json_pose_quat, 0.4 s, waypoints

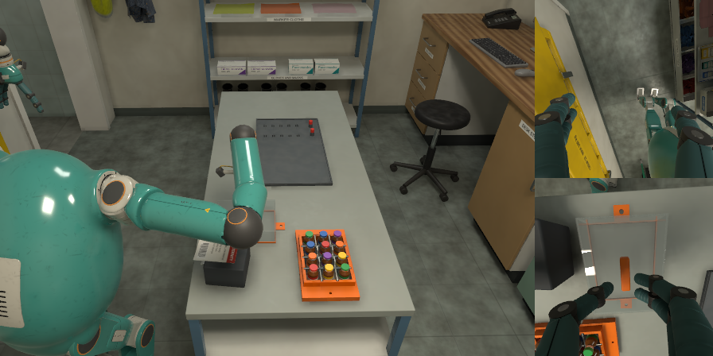R 280 -474 956, 2 0 -100, 96 27 2, 28, tips 0 -23 145, 12 22 146, -12 22 147. L 376 355 1126, 0 0 -100, 0 -100 0, 126, tips 0 75 145, 12 -74 147, -12 -74 147. Base. Camera -618 -786 1772, 77 21 -61, 26 -96 0
{"right": {"position": [0.280, -0.474, 0.956], "rotation": [0.008, 0.605, 0.796, 0.009], "gripper": 0.028, "thumb": [0.000, -0.023, 0.145], "index": [0.012, 0.022, 0.146], "middle": [-0.012, 0.022, 0.147]}, "left": {"position": [0.376, 0.355, 1.126], "rotation": [0.000, 1.000, 0.001, 0.000], "gripper": 0.126, "thumb": [0.000, 0.075, 0.145], "index": [0.012, -0.074, 0.147], "middle": [-0.012, -0.074, 0.147]}, "base": [0.000, 0.000, 0.000]}

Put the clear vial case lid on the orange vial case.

{"right": {"position": [0.281, -0.467, 0.921], "rotation": [0.010, 0.605, 0.796, 0.012], "gripper": 0.027, "middle": [-0.012, 0.022, 0.146]}}
